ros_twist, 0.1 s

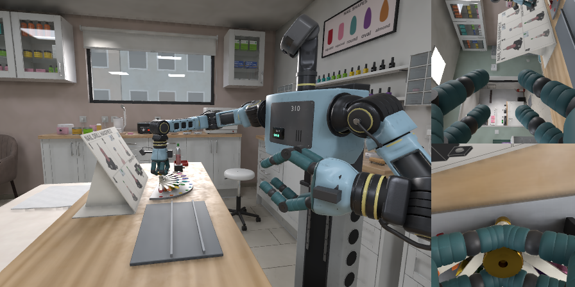R 462 -401 51, 0 0 -100, -47 -88 0, 0, tips 19 -3 107, 19 3 108, -19 3 107, -19 -3 108. L 393 263 228, 34 -94 0, 0 0 -100, 24, tips 19 20 131, 19 -20 131, -19 -20 131, -19 20 131. Base. Camera 658 582 336, -42 -90 -13, -91 42 1

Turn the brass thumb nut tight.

right_twist: {linear: {x: 0.003, y: 0.003, z: -0.002}, angular: {x: -0.02, y: 0.00, z: -0.69}}
right_gripper: {position: 0.009}
right_thumb: {thumb_x: 0.000, thumb_y: -0.053, thumb_z: 0.014}
right_index: {index_x: 0.000, index_y: 0.065, index_z: 0.019}
right_middle: {middle_x: 0.000, middle_y: 0.066, middle_z: 0.019}
right_ring: {ring_x: 0.000, ring_y: -0.066, ring_z: 0.019}
left_twist: {linear: {x: 0.000, y: 0.000, z: 0.000}, angular: {x: 0.00, y: 0.00, z: 0.00}}
left_gripper: {position: 0.024}
left_thumb: {thumb_x: 0.000, thumb_y: 0.000, thumb_z: 0.000}
left_index: {index_x: 0.000, index_y: 0.000, index_z: 0.000}
left_middle: {middle_x: 0.000, middle_y: 0.000, middle_z: 0.000}
left_ring: {ring_x: 0.000, ring_y: 0.000, ring_z: 0.000}
cmd_vel: {linear: {x: 0.000, y: 0.000}, angular: {z: 0.00}}
